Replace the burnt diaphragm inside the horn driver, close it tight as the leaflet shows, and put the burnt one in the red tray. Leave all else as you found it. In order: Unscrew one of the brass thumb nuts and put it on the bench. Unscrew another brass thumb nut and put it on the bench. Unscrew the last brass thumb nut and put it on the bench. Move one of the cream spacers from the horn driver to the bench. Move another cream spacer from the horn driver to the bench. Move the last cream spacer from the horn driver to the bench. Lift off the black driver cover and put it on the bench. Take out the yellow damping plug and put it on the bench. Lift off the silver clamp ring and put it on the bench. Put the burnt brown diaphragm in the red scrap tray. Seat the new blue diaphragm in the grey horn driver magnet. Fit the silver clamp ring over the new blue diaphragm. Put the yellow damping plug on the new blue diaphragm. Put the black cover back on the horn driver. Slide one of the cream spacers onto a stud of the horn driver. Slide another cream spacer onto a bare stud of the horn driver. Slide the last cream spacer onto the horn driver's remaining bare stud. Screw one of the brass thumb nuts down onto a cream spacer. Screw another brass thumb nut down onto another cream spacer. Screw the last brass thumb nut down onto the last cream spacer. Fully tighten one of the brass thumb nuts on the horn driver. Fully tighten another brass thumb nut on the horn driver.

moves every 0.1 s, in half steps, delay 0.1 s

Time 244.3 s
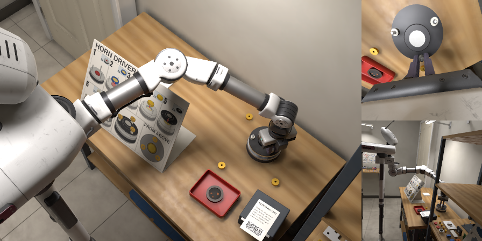C559 R573831420500600500595500531013e490745444

R500510500
hold
hold
hold
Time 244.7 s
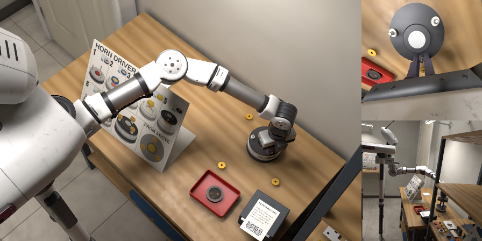C559 R573833420500600500595500531013e490746444

R502500501500500500512
hold
hold
hold
hold
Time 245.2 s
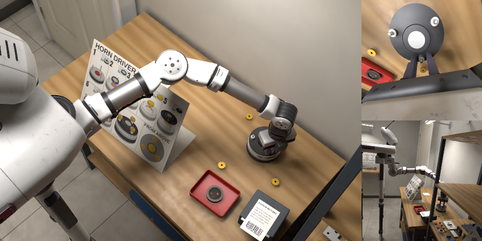C559 R573833421500600500595500531025e490746444

hold
R498490499
R498472499
R496456501
R490452499500502500500
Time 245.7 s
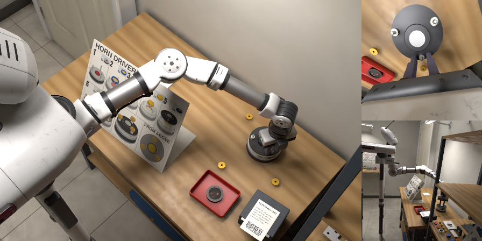C559 R572828420500600500595500531025e489743445

R466460495502506501511
R432474490500514500500
R403490487500522500500
R391508485499530502500e440466556
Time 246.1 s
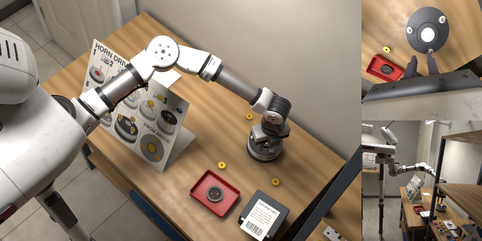C559 R561822419501600501598499522034e481734452

R390524483499534502500e444490555
R392540484499536502500e447502552
R403556487499534502500
R420572488499532502500
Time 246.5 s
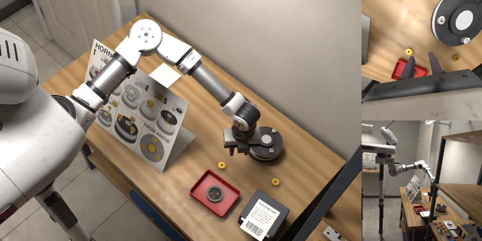C559 R539829416501600501600499498036e471733461

R444576492499526502500
R470566494499520502500
R488544498
R496520499500504500500
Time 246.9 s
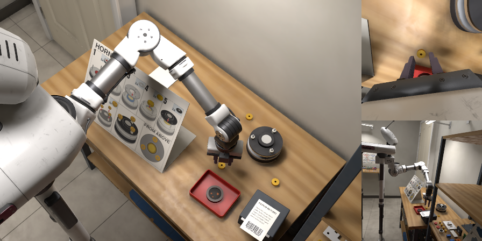C559 R532841414500600500599500484036e470737464

hold
hold
hold
R501514498
R499524497
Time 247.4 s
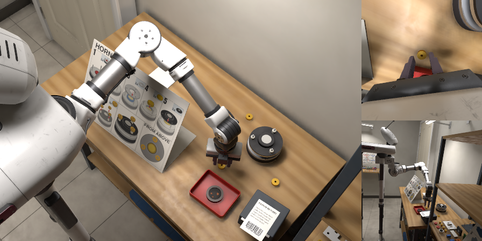C559 R532842415500600501599500484036e471739464

R499528497
R500522500500500500484
R500514500
hold
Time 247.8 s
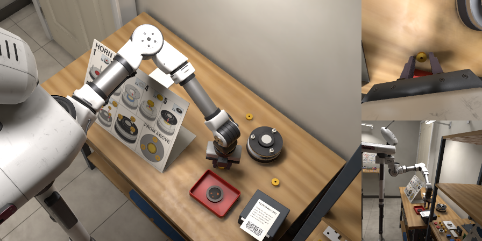C559 R531848414500600501599500484036e472742463

hold
hold
hold
R500496500
R502480501498496499500
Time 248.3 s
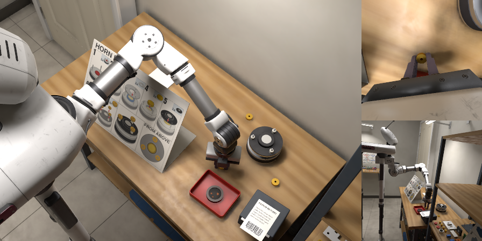C559 R531848414500600501599500484023e472742463

R508458507498488499500
R525434519500468500500
R546420534500446500500
R563422546500426500500
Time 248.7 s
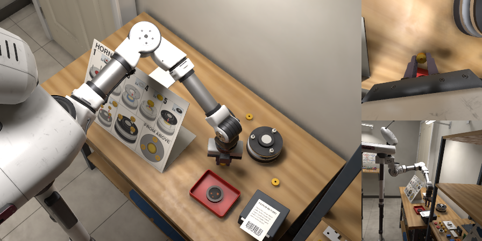C559 R535838416500600500600500498023e470736463

R574432556500416500500
R584446559500414500500
R584460559501420498500
R566482549503436499500
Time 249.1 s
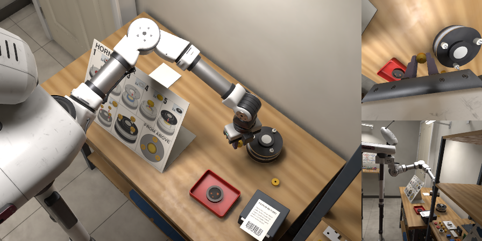C559 R550825428500600499585501553023e473733460

R546498534503456499500
R522506516500478500500
R508502507
hold
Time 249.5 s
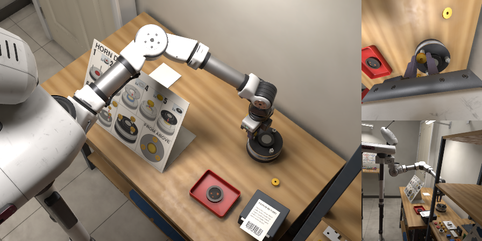C559 R558824434500600500567500574023e476735458

hold
hold
R499502502
R499504502501500498500
R499508502
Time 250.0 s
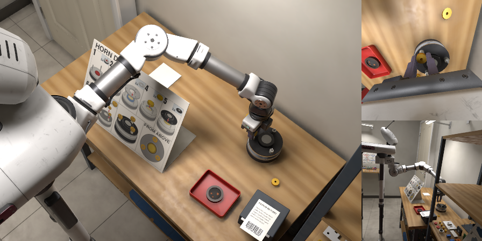C559 R558825434500600500567500574023e476736458

R500508500
R500510500
R500510500
R500512500
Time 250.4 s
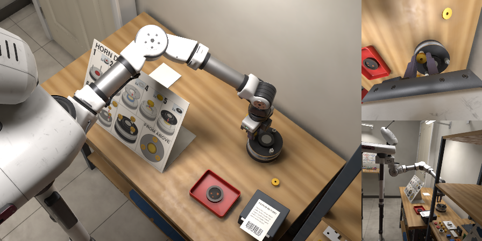C559 R558826434501600500567500574023e476736458

R500514500
R500500500
hold
hold
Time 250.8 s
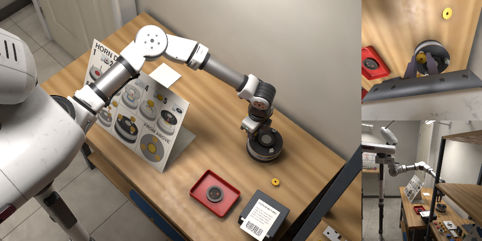C559 R558826434501600500567500574023e476736458

hold
hold
hold
R500502500
hold
R500504500
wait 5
R501506498
R498504499
R497504501
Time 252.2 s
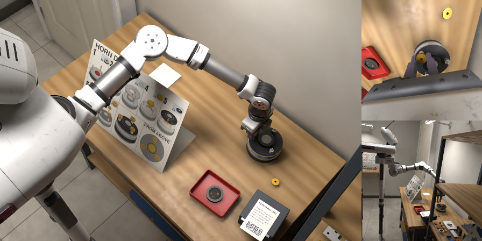C559 R558826434501600500567499574023e476736458

R499504502
hold
R501506503
R503504503
hold
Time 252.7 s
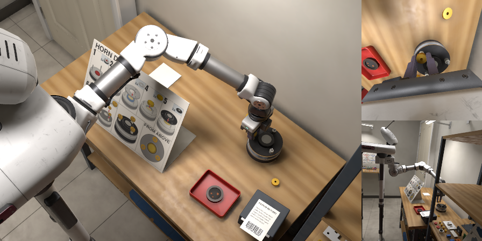C559 R558826434501600500567500574023e476736458

R503506499
hold
R501504496
hold
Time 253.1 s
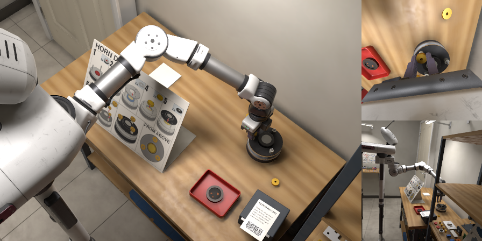C559 R558826434500600500567500574023e477736458

R500504494
R497504495
R495504496
R498502499
